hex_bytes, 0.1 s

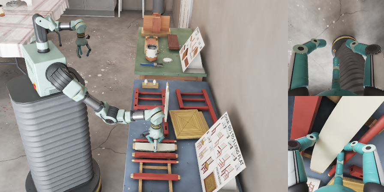R 98 1216 1284, 1 100 0, 2 0 100, 50, tips 0 -50 146, 12 21 140, -12 21 140. L -455 991 2050, 0 100 0, 100 0 3, 53, tips 0 34 147, 30 -17 146, -30 -17 146. Base. Camera 1244, 1 56 83, 100 -2 0

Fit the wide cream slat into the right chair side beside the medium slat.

800800800800800800C298007D381A82F8248207D181F820800800800800800800A00800800800800800800800800800800800800
